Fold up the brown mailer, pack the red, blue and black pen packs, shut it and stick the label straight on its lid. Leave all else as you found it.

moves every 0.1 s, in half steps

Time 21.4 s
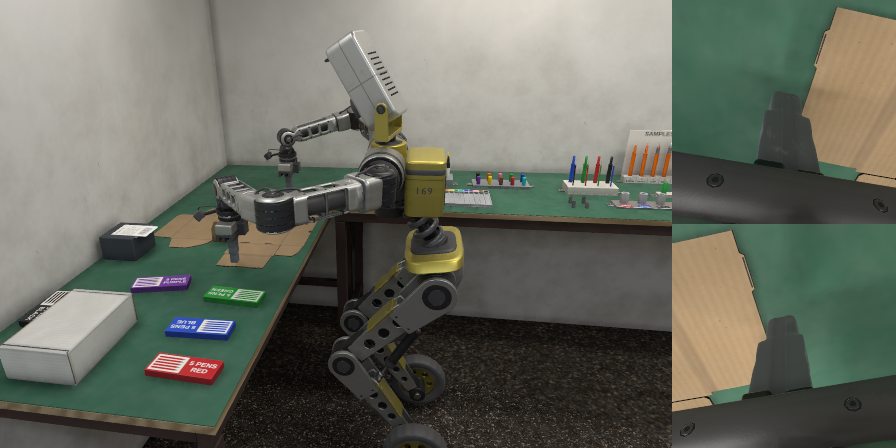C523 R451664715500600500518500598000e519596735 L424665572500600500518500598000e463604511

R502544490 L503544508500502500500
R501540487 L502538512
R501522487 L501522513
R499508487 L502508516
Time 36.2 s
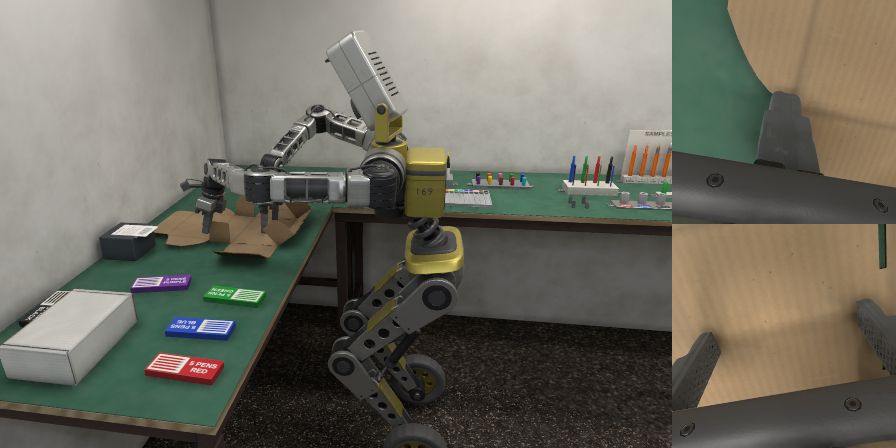C523 R439670650489599502519500598106e481591706 L392662621473596505520500598000e449604560

L531464497
L538460496500500500500
L550468494500500504500
L555476492501500509500e506474448
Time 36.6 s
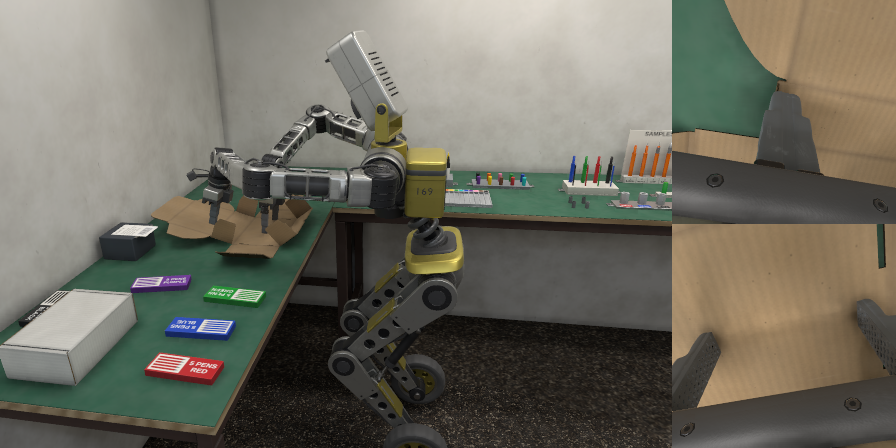C523 R439670650489599502518500598106e481591706 L400653620473596506520500598000e449599553

L562488490503500510500e507476451
L566500492503500510500
L564514491501500507500
L555528492501500503500
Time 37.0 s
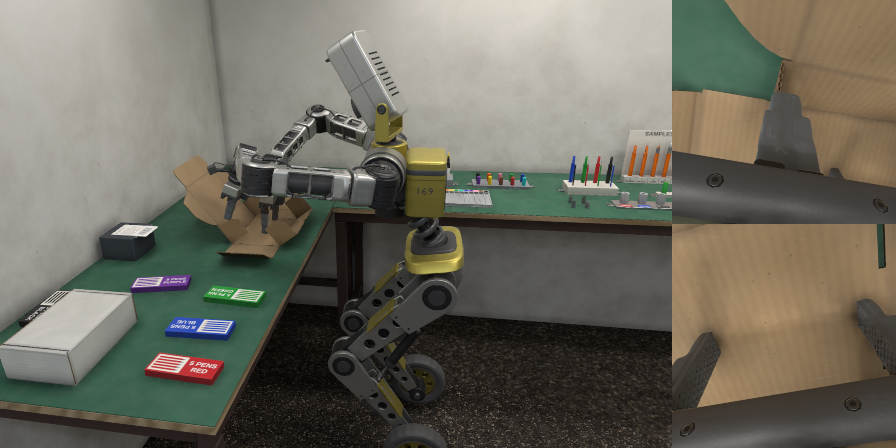C523 R439670650489599502518500598106e481591706 L413649618463592508520500598000e451595544

L539536494
R501514503 L523540496
R504476501498510499500 L510536497
R506432500498520499500
